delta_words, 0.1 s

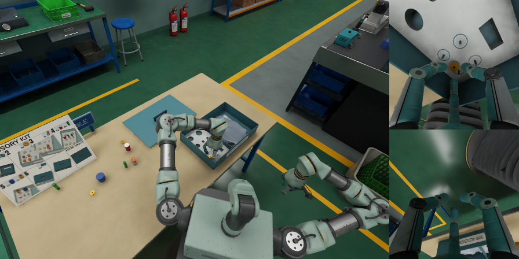R 502 913 407, 0 100 0, -97 0 24, 27, tips 0 -21 146, 19 11 147, -19 11 147. L 154 1003 651, -7 99 -10, 83 11 55, 34, tips 0 25 147, 21 -12 147, -22 -13 147. Base. Camera 1062, 4 77 64, 100 -5 0

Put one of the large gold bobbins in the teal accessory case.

R right 0t500500500i500500500m500500500 L down 5 near 1t500500500i500500500m500500500 B500500500
